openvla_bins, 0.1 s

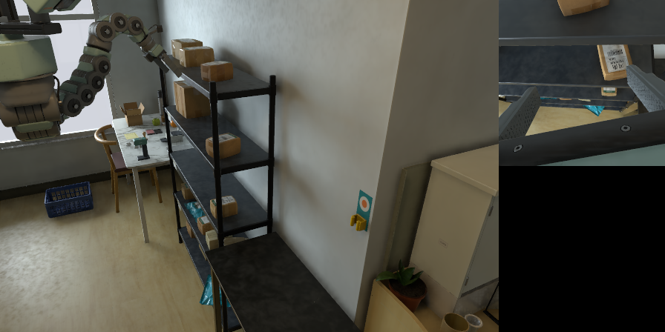R -341 -417 1579, 49 54 69, 62 34 -71, 110. Base. Camera 1145, -1 -90 -44

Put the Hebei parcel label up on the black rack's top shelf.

128 128 128 128 128 128 255 128 128 128
